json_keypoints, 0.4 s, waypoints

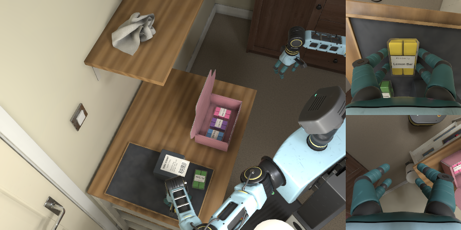R 437 -282 213, 0 0 -100, 0 100 0, 54, tips 19 -35 131, 19 35 131, -19 35 131, -19 -35 131. L 262 454 29, 0 0 -100, 77 64 0, 55, tips 19 35 131, 19 -36 131, -19 -36 132, -19 34 131. Base. Camera -135 630 1517, 45 -23 -86, -56 -83 -7
{"right": {"points": [437.5, -282.1, 332.7, 437.2, -319.2, 212.7, 437.2, -245.3, 212.6], "thumb": [18.6, -34.8, 130.7], "index": [18.6, 35.3, 130.9], "middle": [-18.6, 35.1, 130.8], "ring": [-18.6, -35.3, 130.9]}, "left": {"points": [262.4, 454.0, 148.9, 291.0, 478.0, 28.9, 233.7, 430.2, 28.9], "thumb": [18.7, 34.6, 131.2], "index": [18.6, -36.2, 130.8], "middle": [-18.6, -35.6, 131.7], "ring": [-18.6, 34.2, 131.2]}, "base": [0.0, 0.0, 0.000]}

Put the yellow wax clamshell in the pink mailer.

{"right": {"points": [437.4, -282.2, 332.7, 437.1, -319.2, 212.7, 437.1, -245.2, 212.7], "thumb": [18.6, -35.0, 130.7], "index": [18.6, 35.4, 130.8], "middle": [-18.6, 35.4, 130.8], "ring": [-18.6, -35.4, 130.8]}, "left": {"points": [257.0, 449.6, 159.1, 278.2, 467.5, 39.2, 235.7, 432.0, 39.1], "thumb": [18.7, 18.0, 128.0], "index": [18.6, -13.1, 126.8], "middle": [-18.6, -15.1, 127.4], "ring": [-18.6, 12.1, 126.1]}, "base": [0.0, -0.2, 0.000]}
